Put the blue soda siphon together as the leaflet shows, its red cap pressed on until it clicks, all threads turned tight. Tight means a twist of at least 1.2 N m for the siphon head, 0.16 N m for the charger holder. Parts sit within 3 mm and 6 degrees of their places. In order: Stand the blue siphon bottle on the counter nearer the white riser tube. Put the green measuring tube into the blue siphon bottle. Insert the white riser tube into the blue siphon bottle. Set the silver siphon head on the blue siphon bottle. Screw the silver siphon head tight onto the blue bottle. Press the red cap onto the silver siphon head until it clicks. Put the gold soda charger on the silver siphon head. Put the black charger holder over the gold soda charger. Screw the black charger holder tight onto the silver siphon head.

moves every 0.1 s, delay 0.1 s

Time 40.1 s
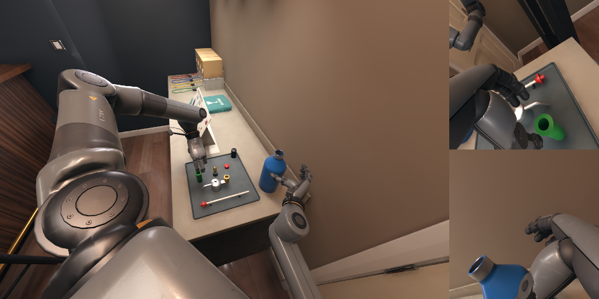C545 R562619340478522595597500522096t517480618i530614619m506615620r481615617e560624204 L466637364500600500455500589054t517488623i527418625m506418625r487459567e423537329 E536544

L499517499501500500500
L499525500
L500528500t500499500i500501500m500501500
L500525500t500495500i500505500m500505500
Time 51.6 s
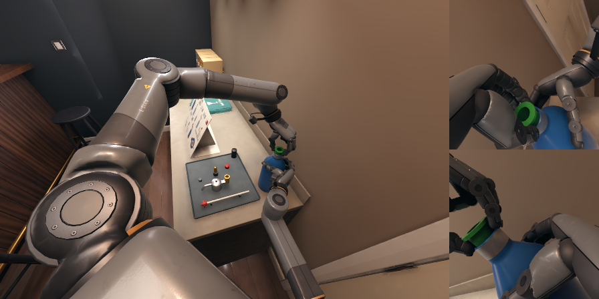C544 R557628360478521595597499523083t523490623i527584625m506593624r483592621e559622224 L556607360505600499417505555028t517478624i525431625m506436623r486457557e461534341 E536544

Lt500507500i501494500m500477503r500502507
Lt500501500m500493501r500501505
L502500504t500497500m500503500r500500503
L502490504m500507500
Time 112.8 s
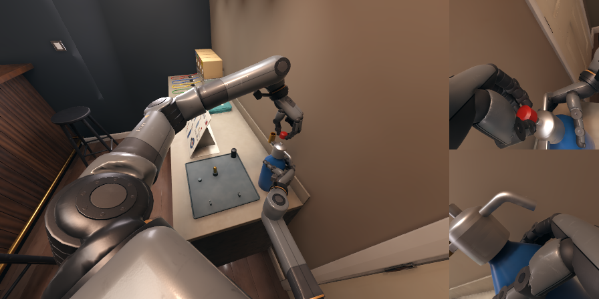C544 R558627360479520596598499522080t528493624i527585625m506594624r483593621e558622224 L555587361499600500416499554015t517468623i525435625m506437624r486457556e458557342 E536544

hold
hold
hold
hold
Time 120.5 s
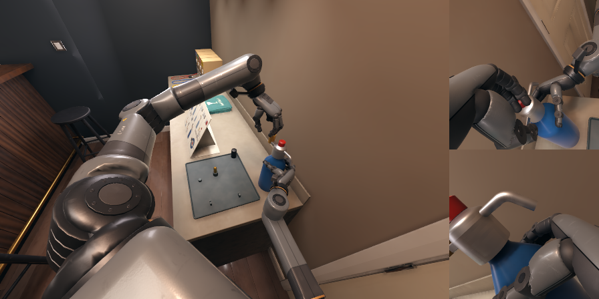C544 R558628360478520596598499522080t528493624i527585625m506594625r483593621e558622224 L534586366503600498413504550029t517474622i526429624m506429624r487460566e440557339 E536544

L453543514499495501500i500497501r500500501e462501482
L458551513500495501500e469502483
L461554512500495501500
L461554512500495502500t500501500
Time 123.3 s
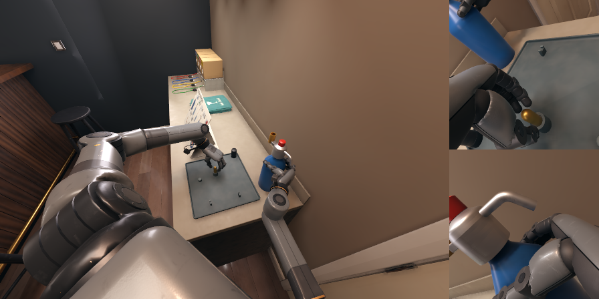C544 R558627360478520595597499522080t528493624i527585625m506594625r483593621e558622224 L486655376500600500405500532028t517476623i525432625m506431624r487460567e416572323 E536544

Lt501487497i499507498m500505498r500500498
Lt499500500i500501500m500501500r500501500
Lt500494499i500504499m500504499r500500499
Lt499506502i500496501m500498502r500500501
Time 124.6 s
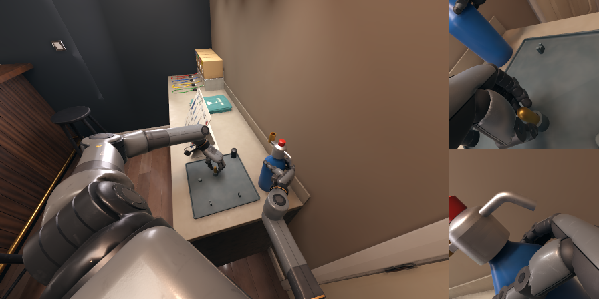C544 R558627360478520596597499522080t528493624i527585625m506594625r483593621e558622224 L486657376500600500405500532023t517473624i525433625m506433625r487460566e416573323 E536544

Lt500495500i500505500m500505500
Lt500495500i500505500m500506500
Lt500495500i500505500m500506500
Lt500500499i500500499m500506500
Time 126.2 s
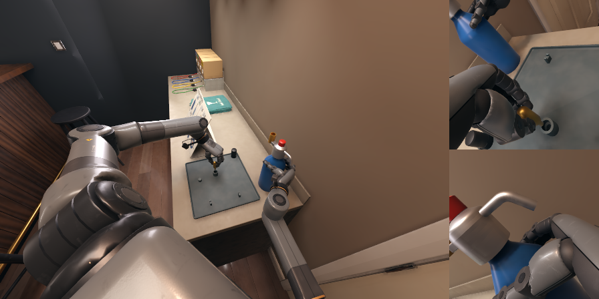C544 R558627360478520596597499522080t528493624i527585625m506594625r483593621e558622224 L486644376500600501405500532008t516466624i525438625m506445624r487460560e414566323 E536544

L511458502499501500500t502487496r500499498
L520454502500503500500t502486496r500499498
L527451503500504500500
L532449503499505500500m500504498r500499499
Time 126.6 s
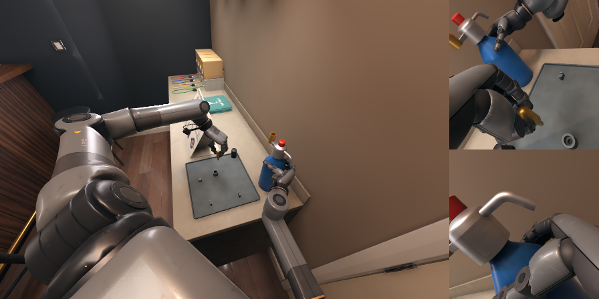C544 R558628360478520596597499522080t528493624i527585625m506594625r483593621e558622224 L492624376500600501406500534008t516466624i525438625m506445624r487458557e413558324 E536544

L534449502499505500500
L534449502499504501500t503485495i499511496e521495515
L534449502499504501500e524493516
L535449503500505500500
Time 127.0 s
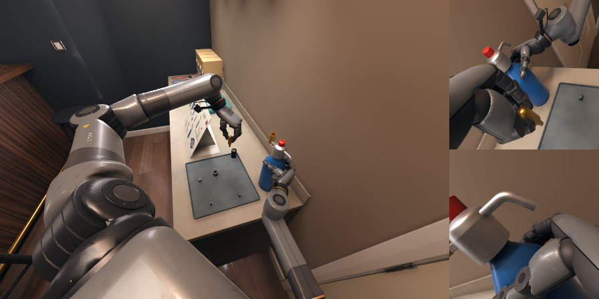C544 R558628360478520596597499522080t528493624i527585625m506594625r483593621e558622224 L506600376499600500409499541007t516465624i525438625m506445624r486458556e420556329 E536544

L537451502500505500500
L542457502499505500500
L548467503499505500500
L556481502500505500500
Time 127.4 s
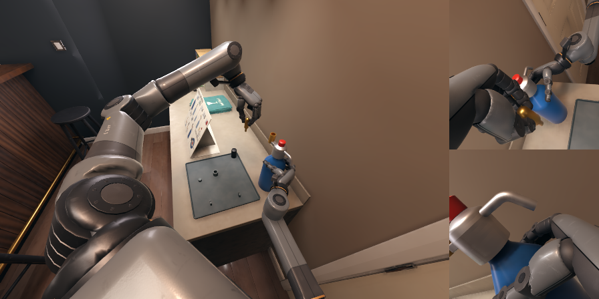C544 R558628360478520596598499522080t528493624i527585625m506594625r483593621e558622224 L523579375499600500412500548007t516465624i525438625m506445624r486457556e435554337 E536544

L559492501500505500500
L553500502500504500500e547495505
L540507502501503499500
L521513503
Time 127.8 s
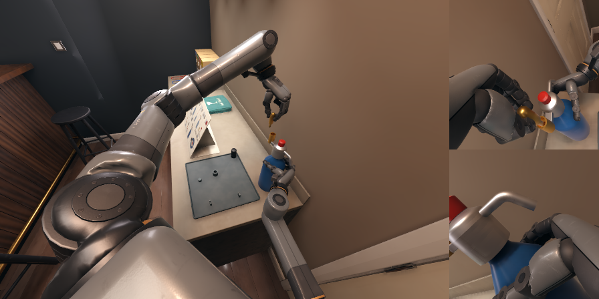C544 R558628360478520595597499522080t528493624i527585625m506594625r483593621e558622224 L546575374499600500416499554007t516465624i525438625m506445624r486457556e458552342 E536544

L507515504500501499500
L501510504
hold
hold
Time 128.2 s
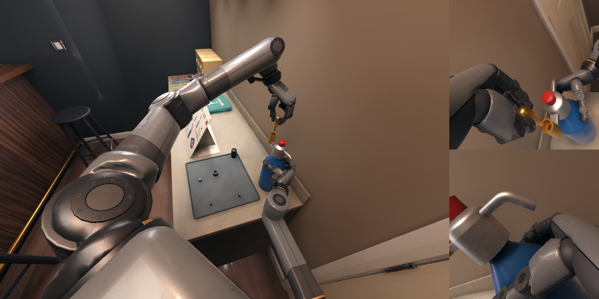C544 R558628360478520595597499522080t528493624i527585625m506594625r483593621e558622224 L550579374500600500417500555007t516465624i525438625m506445624r486457556e463553342 E536544

hold
hold
L501503504t503484495i499512496m500503499
L501503505
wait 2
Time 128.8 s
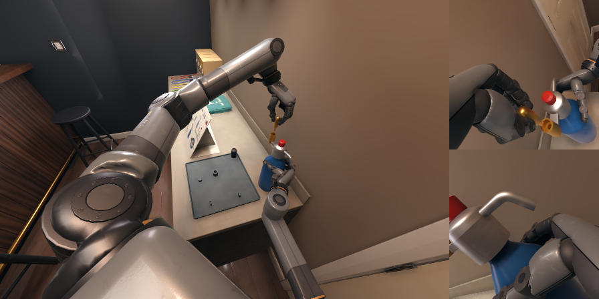C544 R558628360478520595597499522080t528493624i527585625m506594625r483593621e558622224 L550579375500600500416500555007t516465624i525438625m506445624r486457556e462554342 E536544

L501502503
hold
L501503503
L501505503499500501500
L501507503498500501500
L501508503
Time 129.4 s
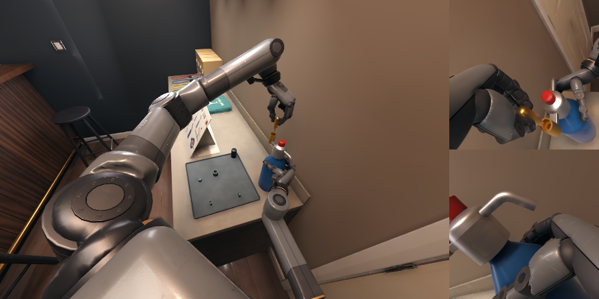C544 R558628360478520595597499522080t528493624i527585625m506594625r483593621e558622224 L549580375500600500416500555007t516465624i525438625m506445624r486457556e462554342 E536544

L501508503498500501500
L501507504
L501508504
L501508503
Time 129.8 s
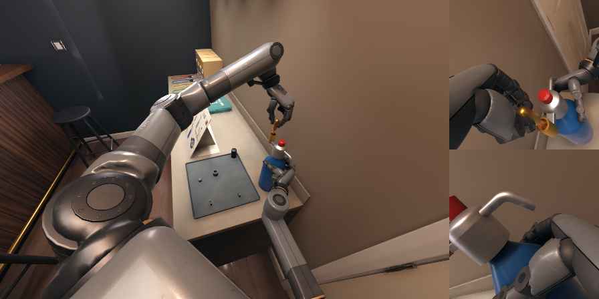C544 R558628360478520595597499522080t528493624i527585625m506594625r483593621e558622224 L549582374499600498416500555007t516465624i525438625m506445624r486457556e463555342 E536544

L501508503499500500500
L501508504
L501508504
L501507503
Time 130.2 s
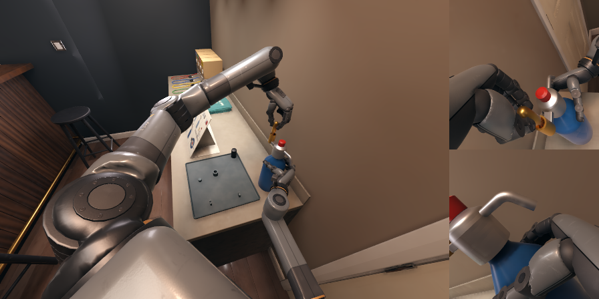C544 R558628360478520595597499522080t528493624i527585625m506594625r483593621e558622224 L549585374499600497416501555007t516465624i525438625m506445624r486457556e463556342 E536544

L501507503i499513496m500502500
L501508504
L502508503
L502508503
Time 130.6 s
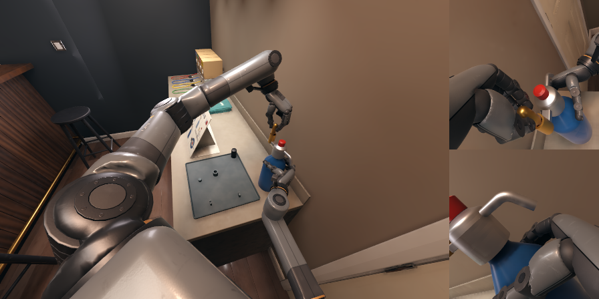C544 R558628360478520595597499522080t528493624i527585625m506594625r483593621e558622224 L549587375499600497416501555007t516465624i525438625m506444625r486457556e462557342 E536544

L501508503
L501502504
hold
hold
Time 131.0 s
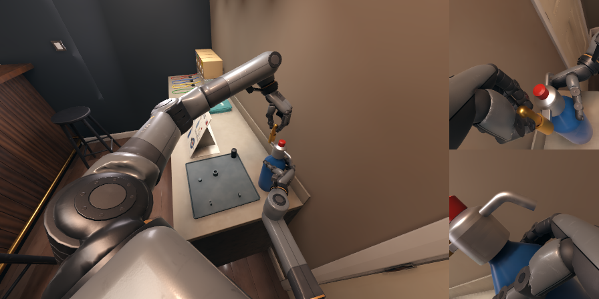C544 R558628360478520595597499522080t528493624i527585625m506594625r483593621e558622224 L549587375499600497416501555007t516465624i525438625m506444625r486457556e463557342 E536544

L501502503
hold
hold
L501501503
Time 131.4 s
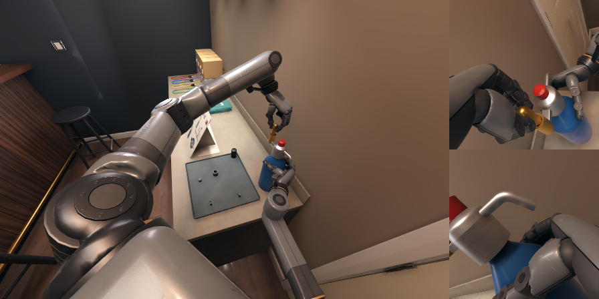C544 R558628360478520595597499522080t528493624i527585625m506594625r483593621e558622224 L549587375499600497416501555007t516465624i525438625m506444625r486457556e463557342 E536544

L501499503
hold
hold
hold
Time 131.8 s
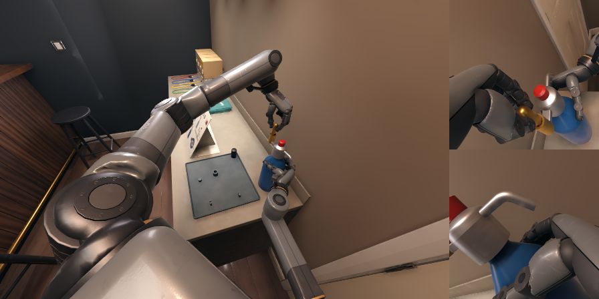C544 R558628360478520595597499522080t528493624i527585625m506594625r483593621e558622224 L549587374499600497416500555007t516465624i525438625m506444625r486457556e463557342 E536544

L501501504
L501501504500500498500
L501503504
L500506504
L501508503
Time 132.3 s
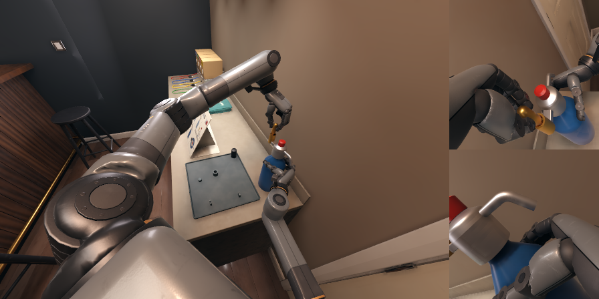C544 R558628360478520595597499522080t528493624i527585625m506594625r483593621e558622224 L549587375501600497416502555007t516465624i525438625m506444625r486457556e462558342 E536544

L501508503
L501502503
hold
hold
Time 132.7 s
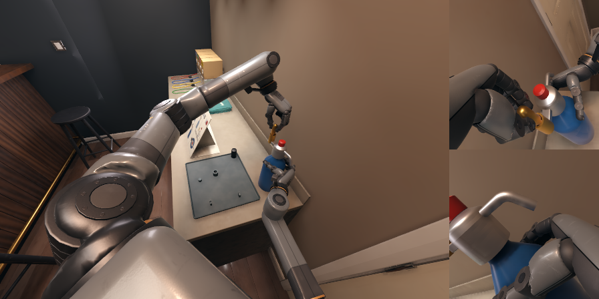C544 R558628360478520595597499522080t528493624i527585625m506594625r483593621e558622224 L549587375501600498416502555007t516465623i525437625m506444625r486457556e462558342 E536544

hold
hold
hold
L501500504
L501499504
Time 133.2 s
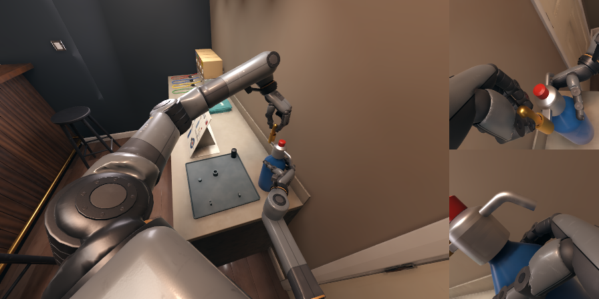C544 R558628360478520595597499522080t528493624i527585625m506594625r483593621e558622224 L549587375501600497416502555007t516465623i525437625m506444625r486457556e462558342 E536544

L502499503
Lt504485495i499514495m500503498
L501502503
hold
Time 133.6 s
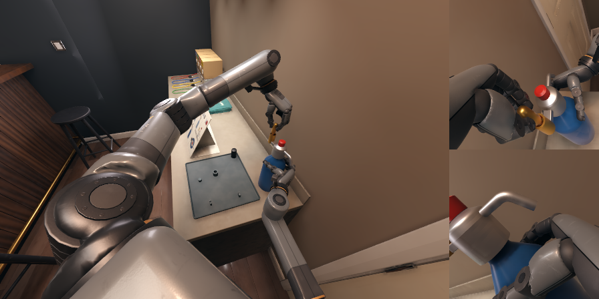C544 R558628360478520595597499522080t528493624i527585625m506594625r483593621e558622224 L549586375501600497416502555007t517465624i525438625m506445625r486457556e462557342 E536544

L501502504499500500500
L501502504496500499500
L502502504494500498500
L502505504
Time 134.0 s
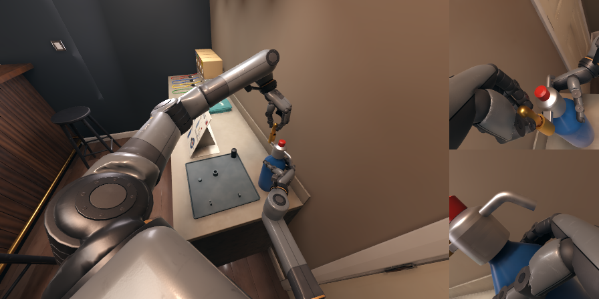C544 R558628360478520595597499522080t528493624i527585625m506594625r483593621e558622224 L549586375502600494416505555007t517465624i525438625m506445624r486457556e462558342 E536544

L502507503
L501508503
L501508503
L501506503
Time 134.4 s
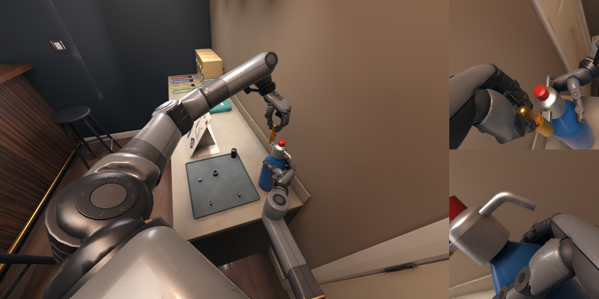C544 R558628360478520595597499522080t528493624i527585625m506594625r483593621e558622224 L549588375502600492417506555007t517465624i525438625m506445624r486457556e463559341 E536544

hold
hold
L502505504
L502507504499500501500t502489497i499511497m500501500
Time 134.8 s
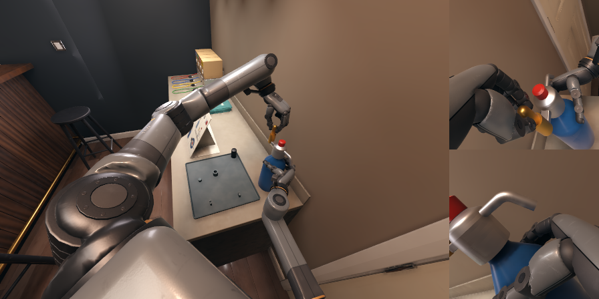C544 R558628360478520595597499522080t528493624i527585625m506594625r483593621e558622224 L549589375503600492417506555007t517465624i525438625m506445624r486457556e463559341 E536544

L501507503t501496499i500504499
L501504503t500501500i500499500m500499500
Lt500501500i500499500
L501500504t500502500i500498500m500498500
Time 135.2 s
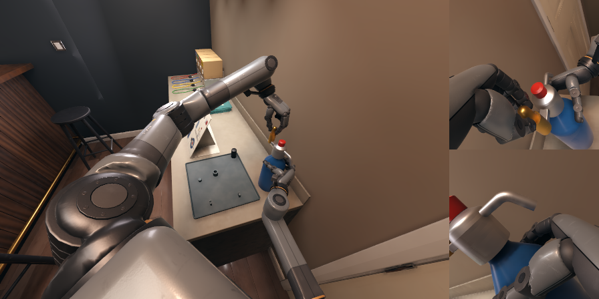C544 R558628360478520595597499522080t528493624i527585625m506594625r483593621e558622224 L549591375502600492417506555010t517466624i525436625m506444625r486457556e463560341 E536544

L502490504t500502500i500498500m500497500
L500478505500499500500
L491474513500494500500t500506500i501494500m500490500r500501503
L480477524500488500500t500511500i501490499m500486500r500502506
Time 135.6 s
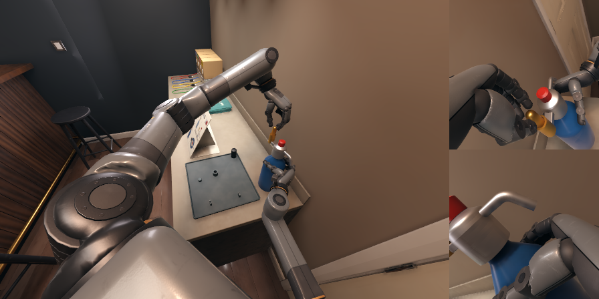C544 R558628360478520595597499522080t528493624i527585625m506594625r483593621e558622224 L548584376502600492416506553014t517468624i525434625m506441625r486457556e463558342 E536544

L468489536501482501500t500516500i501486499m500482500r500503507e473490500
L459503545501476501500t500515499i501488499m500484500r500501506
L459521545501472501500t500510500i501493500m500490500r500500505
L464537540501470502500i500498500
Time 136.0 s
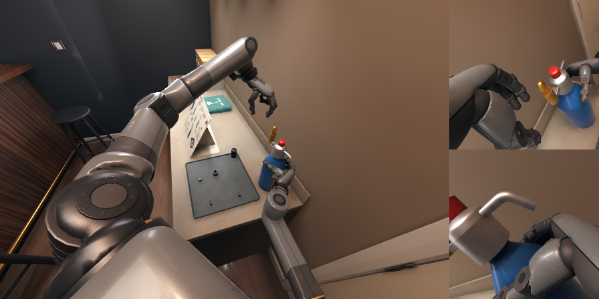C544 R558627360478520595597499522080t528493624i527585625m506594625r483593621e558622224 L533580391503600494403505525047t517484624i527420625m506422625r487460564e453554342 E536544

L473551531501471502500t500502500
L481561523501473502500
L485564519501474502500e476514490
L486565518501475502500
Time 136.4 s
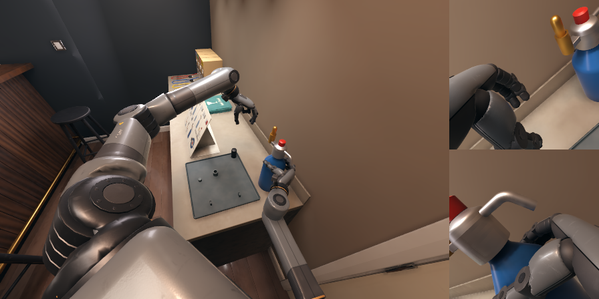C544 R558627360478520595597499522080t528493624i527585625m506594625r483593621e558622224 L521602402502600497402502482052t517488624i527419625m506419625r487460566e438560338 E536544

L486565517501475501500
L487565517501475501500
L489559515501477502500
L492551512501481502500
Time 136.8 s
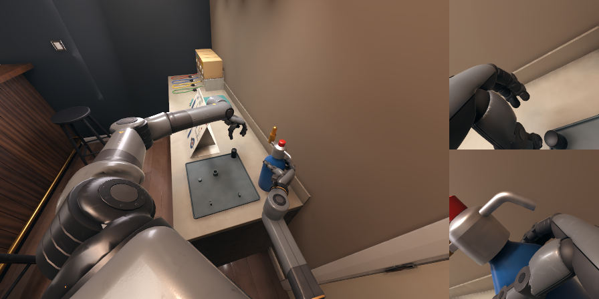C544 R558628360478520595597499522080t528493624i527585625m506594625r483593621e558622224 L514629409501600498415500447052t517488624i527419625m506419625r487460566e433568334 E536544

L496539508501488501500
L500527504501494500500
L502515502500497500500
L502507502
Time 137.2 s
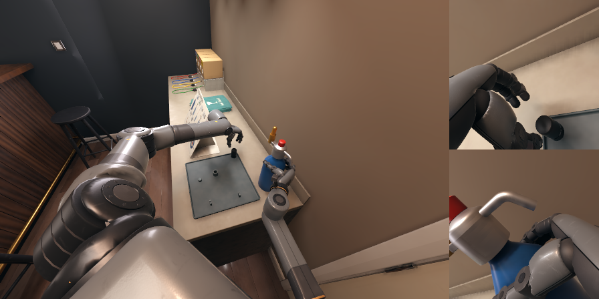C544 R558628360478520595597499522080t528493624i527585625m506594625r483593621e558622224 L512643411500600500425500434052t517488624i527419625m506419625r487460566e434575333 E536544

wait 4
L502503502
hold
hold
L501502502
hold
L500504502
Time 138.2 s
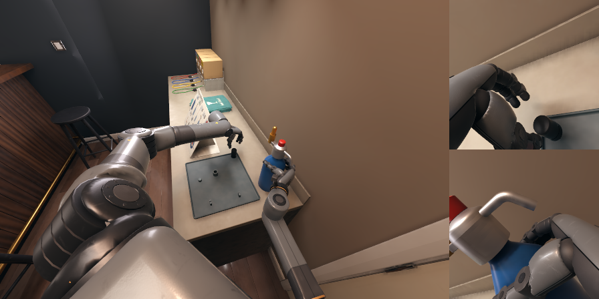C544 R558628360478520595597499522080t528493624i527585625m506594625r483593621e558622224 L513643411500600500425500433052t517488624i527419625m506419625r487460566e435575333 E536544

L500512502
L501521502
L501527501
L501529502t500497500i500503500m500503500
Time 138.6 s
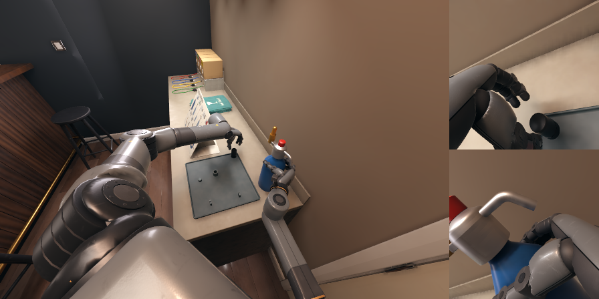C544 R558628360478520595597499522080t528493624i527585625m506594625r483593621e558622224 L512647411500600500425500433052t517488624i527419625m506419625r487460566e436577332 E536544

L500525503t500495500i500505500m500505500
L501519502t500495500m500505500
L501511502t500495500i500505500m500505500
Lt500498500i500501500m500501500
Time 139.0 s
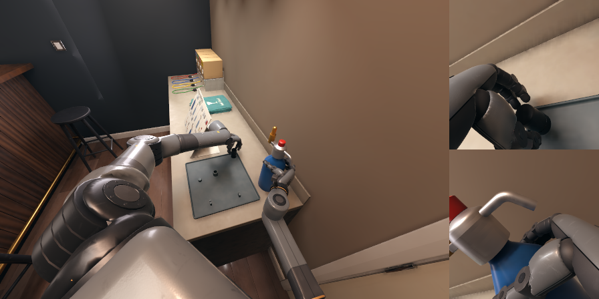C544 R558628360478520595597499522080t528493624i527585625m506594625r483593621e558622224 L512657411500600499425500433044t517484624i526423625m506423625r487460566e439582331 E536544

Lt501493499i500503499m500503499r500500499
Lt501500500i500501500m500501500r500500501
Lt500495500i500503500m500503500r500500499
Lt499498501i500503501m500504501r500500501
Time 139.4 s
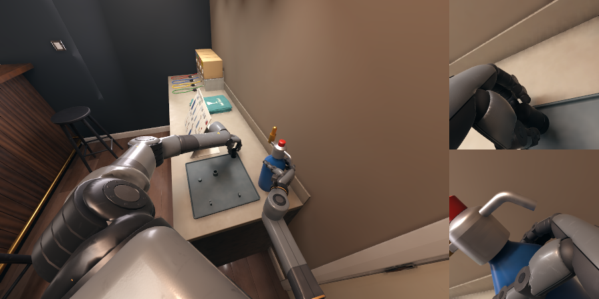C544 R558628360478520595597499522080t528493624i527585625m506594625r483593621e558622224 L512658410500600500425500433037t517479623i526426624m506426624r487460566e439582331 E536544

Lt499496500i500504500m500505500
Lt500496500i500505500m500505500
Lt500495500i499506500m500505500
Lt500499500m500505500
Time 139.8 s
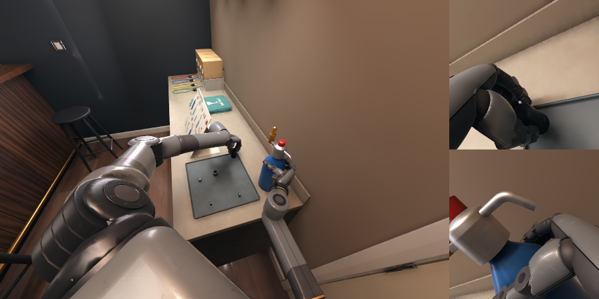C544 R558628360478520595597499522080t528493624i527585625m506594625r483593621e558622224 L512658410500600500425500433028t517476624i526431625m506432625r487460567e439582331 E536544

Lt500497499i500501499m500502499
Lt501489497i500504498m500504498r500500498
Lt502480495i500507498m500506497r500500497
Lt502480495i499509498m500508497
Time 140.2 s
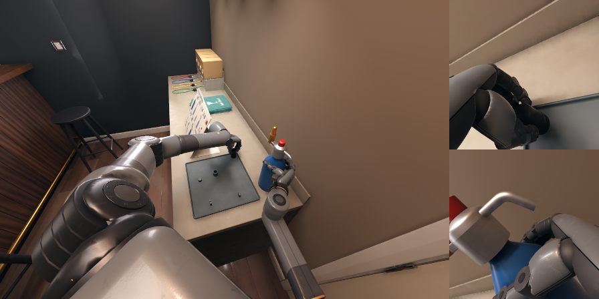C544 R558628360478520595597499522080t528493624i527585625m506594625r483593621e558622224 L512658410500600500425500433026t517475623i525431624m506433624r487460566e439582331 E536544

Lt502481495i499510498m500509497r500500497
Lr500500497
L501500503
L501490503r500500497
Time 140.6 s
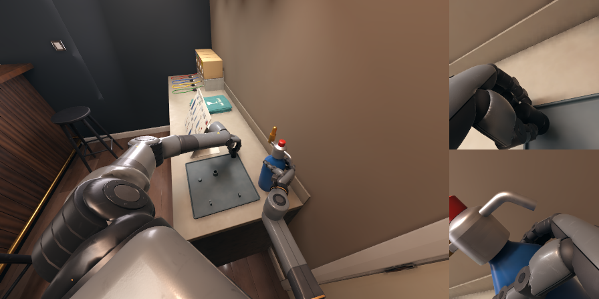C544 R558628360478520595597499522080t528493624i527585625m506594625r483593621e558622224 L512658410500600499425500433025t517473623i525431625m506433624r487460562e439582331 E536544

L501479502e491486503
L502470502
L502463502500499500500r500499497
L504459499500496501500
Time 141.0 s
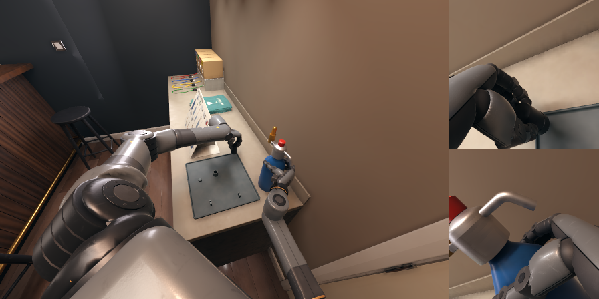C544 R558628360478520595597499522080t528493624i527585625m506594625r483593621e558622224 L513646410500600500426500433025t517474623i525432625m506433624r487460560e436577332 E536544

L507454497500493501500
L511451493499488500500
L514445491499483500500t501482495r500499499
L515444489500481500500
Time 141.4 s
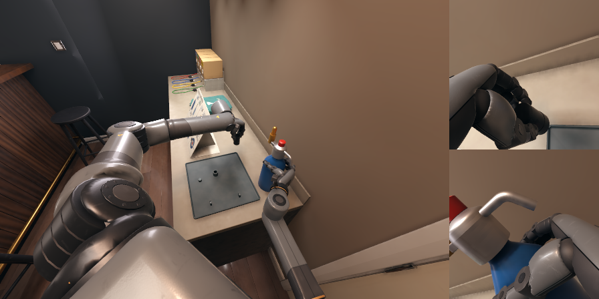C544 R558628360478520595597499522080t528493624i527585625m506594625r483593621e558622224 L516624407500600500436500423025t517474623i525432625m506433624r487459557e430570333 E536544

L516444488500480500500e504482506
L517444488499480500500
L517444489499481501500
L517443489499481501500
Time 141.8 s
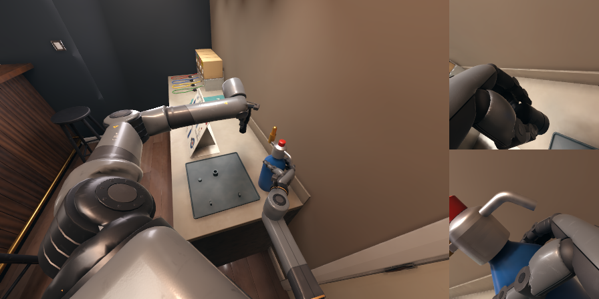C544 R558628360478520595597499522080t528493624i527585625m506594625r483593621e558622224 L522598401500600501462501407025t516474623i525432625m506433624r486458557e432562335 E536544

L518445488499481500500
L522449483499480500500
L528457477499478501500e543483511
L536472470500478501500e550487509
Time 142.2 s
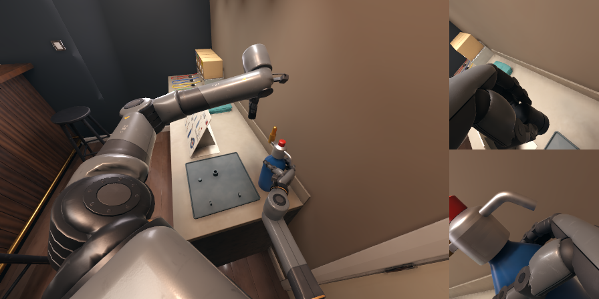C544 R558628360478520595597499522080t528493624i527585625m506594625r483593621e559622224 L532572391501600500497500400025t516474623i525432625m506433624r486458557e448554341 E536544

L542487464500480501500e548484505
L541498465499483501500e542477501
L533503473499486501500e532475499
L519511485499490500500e519480498
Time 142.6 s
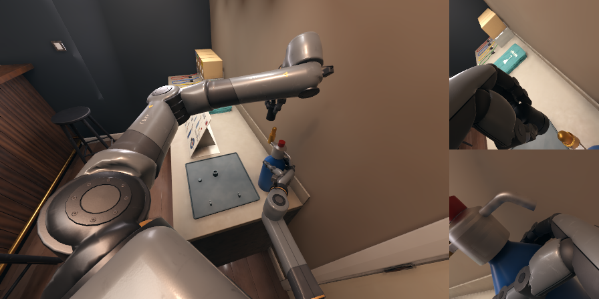C544 R558628360478520595597499522080t528493624i527585625m506594625r483593621e558622224 L546569376500600501521501402025t516474623i525432625m506433624r486458557e463549342 E536544

L507516497499494500500e504490499
L502512503e499497500
hold
hold
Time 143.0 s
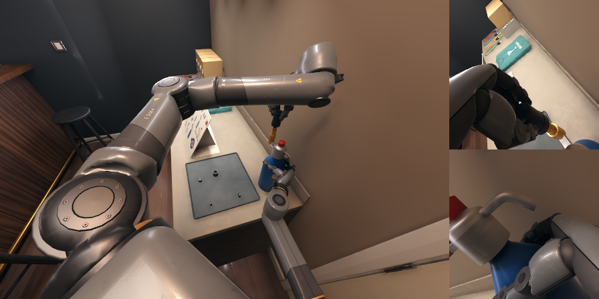C544 R558628360478520595597499522080t528493624i527585625m506594625r483593621e559622224 L549573373500600500529500404025t516474623i525432625m506433624r486458557e468544342 E536544

hold
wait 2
L501502504
L501502505
hold
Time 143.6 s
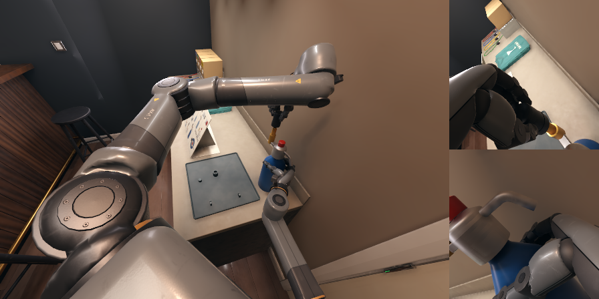C544 R558628360478520595597499522080t528493624i527585625m506594625r483593621e558622224 L549573373500600500528500404025t516474623i525432625m506433624r486458557e468544342 E536544

hold
hold
L502506502501500500500e497499500
L502512501503500499500e496497500
